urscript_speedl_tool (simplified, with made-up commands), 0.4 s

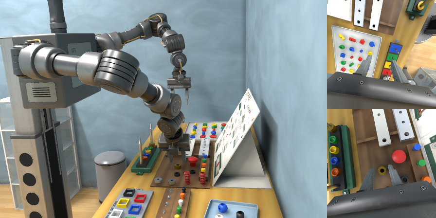R 28 460 1110, 9 86 50, 98 0 -17, 38. L 64 320 1481, 0 100 0, -98 0 18, 54. Base. Camera 502, -1 23 97, 100 6 0

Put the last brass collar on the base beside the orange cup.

right: speedl(in_tool([-0.028, -0.002, 0.046, 0.00, 0.00, 0.00]), a=5)
right: rq_move(166)
left: speedl(in_tool([0.000, 0.000, 0.000, 0.00, 0.00, 0.00]), a=5)
left: rq_move(131)
set_base([0.000, 0.000, 0.000])
